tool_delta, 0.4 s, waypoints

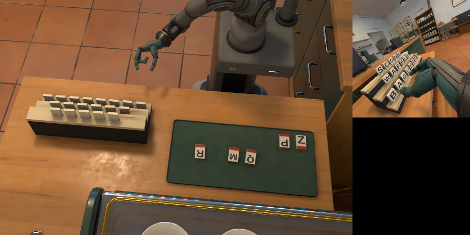R -120 1209 923, -11 31 -94, -99 -2 11, 24, tips 12 14 104, 12 65 106, 5 37 62. Base. Camera 1334, -1 86 51, 100 1 0

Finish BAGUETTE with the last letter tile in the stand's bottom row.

done
